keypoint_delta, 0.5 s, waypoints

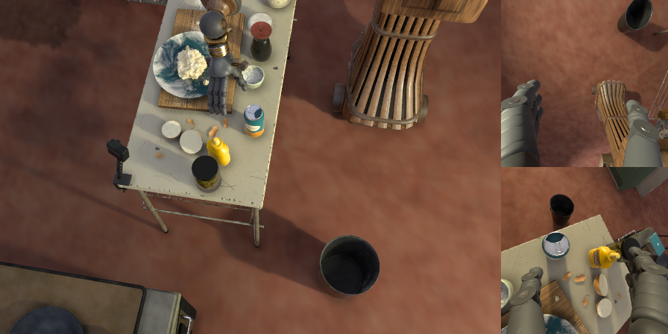R -89 1381 793, 19 82 -55, -53 -39 -76, 126, tips 0 -75 145, 23 74 147, 0 74 147, -23 74 147. L 875 1231 758, 0 100 0, -99 0 16, 126, tips 0 76 145, 23 -74 147, 0 -74 147, -23 -74 147. Camera 2317, -2 93 38, 100 2 0

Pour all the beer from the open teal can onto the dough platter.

R444605551611406506575507505t500500500i500500500m500500500r500500500 L500501500501500500501501500
